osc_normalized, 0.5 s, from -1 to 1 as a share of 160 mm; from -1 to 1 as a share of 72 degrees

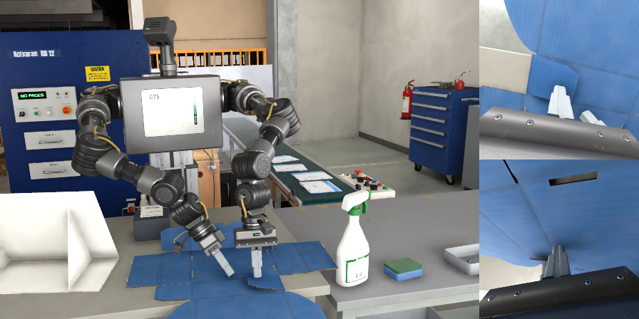R 605 73 58, 33 47 -82, -94 14 -31, 0. L 659 137 70, 20 -3 -98, -14 -99 0, 0. Base. Camera 1646 -158 626, -94 25 -23, 26 97 -3

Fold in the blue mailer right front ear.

[0.000, 0.000, 0.000, 0.000, 0.000, 0.000, 1.00, 0.054, 0.399, 0.323, 0.000, 0.000, 0.000, 1.00, 0.000, 0.000, 0.000]
